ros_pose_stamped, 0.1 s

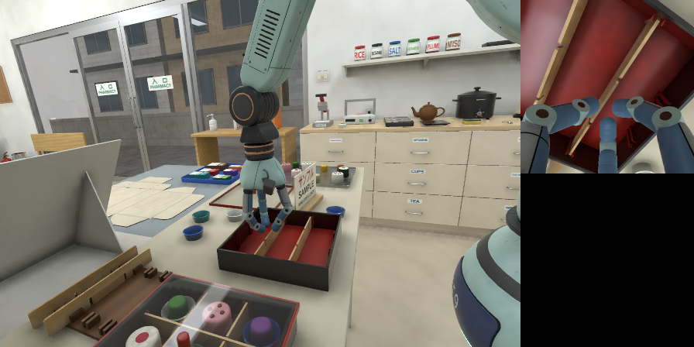R 408 -92 54, -3 -1 -100, 100 0 -3, 15, tips 0 -18 146, 12 8 146, -12 8 146. Base. Camera 206 392 320, 38 -88 -27, -92 -38 -7
pose: {position: {x: 0.4075, y: -0.0917, z: 0.0545}, orientation: {x: -0.706, y: -0.708, z: 0.014, w: 0.007}}
gripper: {position: 0.0150}
thumb: {thumb_x: 0.0000, thumb_y: -0.0179, thumb_z: 0.1462}
index: {index_x: 0.0118, index_y: 0.0079, index_z: 0.1455}
middle: {middle_x: -0.0121, middle_y: 0.0080, middle_z: 0.1461}
base: {forward: 0.0000, left: 0.0000, turn_left: 0.000}

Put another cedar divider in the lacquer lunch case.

pose: {position: {x: 0.4198, y: -0.0785, z: 0.0965}, orientation: {x: -0.706, y: -0.708, z: 0.015, w: 0.008}}
gripper: {position: 0.0202}
thumb: {thumb_x: 0.0000, thumb_y: -0.0186, thumb_z: 0.1466}
index: {index_x: 0.0151, index_y: 0.0095, index_z: 0.1464}
middle: {middle_x: -0.0145, middle_y: 0.0092, middle_z: 0.1465}
base: {forward: -0.0002, left: -0.0001, turn_left: 0.000}
